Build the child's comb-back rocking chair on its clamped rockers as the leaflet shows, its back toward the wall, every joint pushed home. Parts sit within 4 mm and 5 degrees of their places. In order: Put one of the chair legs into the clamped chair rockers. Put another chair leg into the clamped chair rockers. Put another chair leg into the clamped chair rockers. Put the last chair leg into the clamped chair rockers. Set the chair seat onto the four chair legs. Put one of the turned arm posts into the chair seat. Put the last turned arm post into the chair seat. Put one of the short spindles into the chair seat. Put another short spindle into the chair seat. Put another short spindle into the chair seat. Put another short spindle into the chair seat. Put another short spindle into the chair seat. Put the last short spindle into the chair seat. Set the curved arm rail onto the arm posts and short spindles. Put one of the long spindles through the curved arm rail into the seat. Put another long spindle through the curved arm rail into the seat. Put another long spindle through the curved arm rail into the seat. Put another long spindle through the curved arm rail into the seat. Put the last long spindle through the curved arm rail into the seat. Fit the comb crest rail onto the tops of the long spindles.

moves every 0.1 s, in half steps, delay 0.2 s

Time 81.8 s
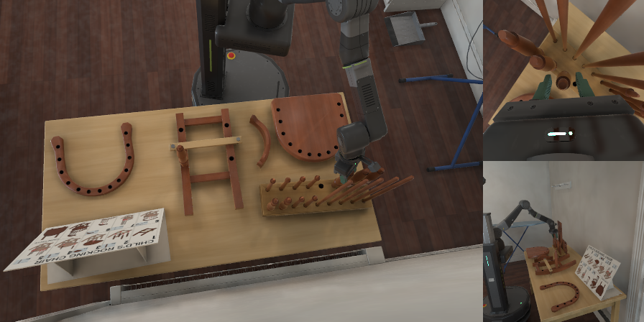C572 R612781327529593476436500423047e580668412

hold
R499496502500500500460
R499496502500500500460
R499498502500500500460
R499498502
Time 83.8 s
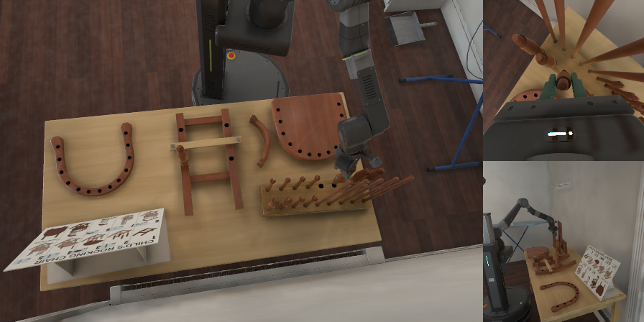C572 R606770329528593476434500425030e575659417

R400484540500510500500
R400492540500512500500
R400494540500512500500
R400496540500514500500
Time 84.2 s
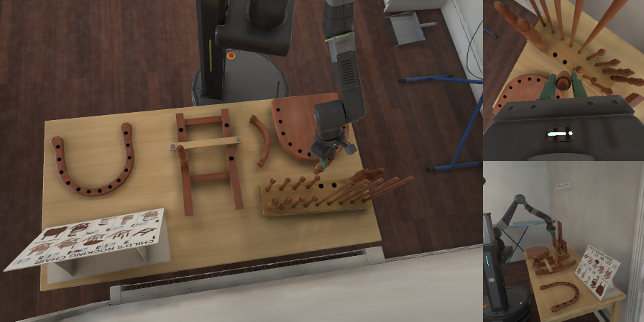C572 R582766338526593473428500431030e564650423

R398498539500516500500
R399498537502518501500
R399498537501518503500
R399498537499520502500
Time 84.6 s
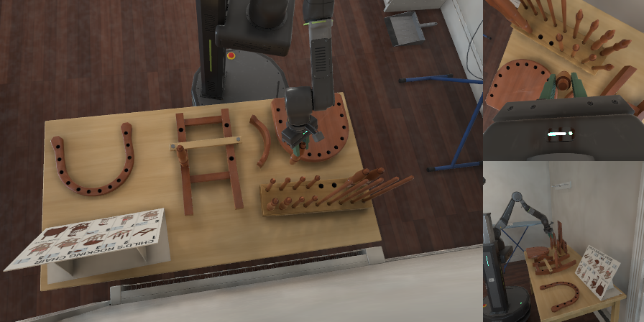C572 R563765346524593470421501439030e554644428

R400498536500522500500
R400496536500520500500
R400498536499520502500
R398498535499520502500
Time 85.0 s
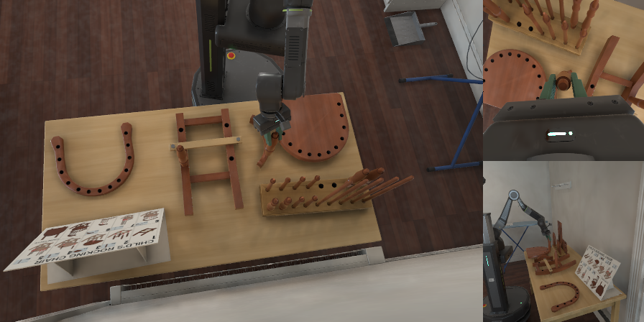C572 R540765354519593467412501452030e544640433

R398496535502520501500
R398496533502520501500
R398498533500518500500
R400498534499516502500
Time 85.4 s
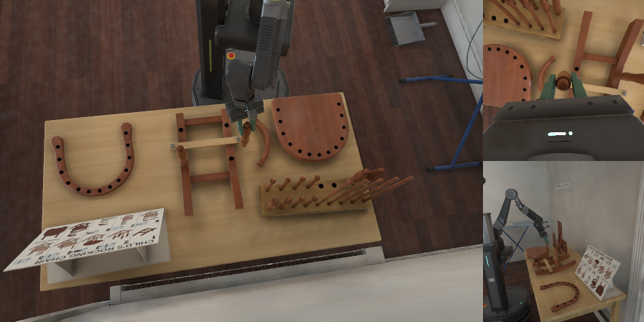C572 R517765361513593465406500466030e534639436

R398496533499514502500
R399496531500512500500
R399500531500512500500
R401504532501510503500
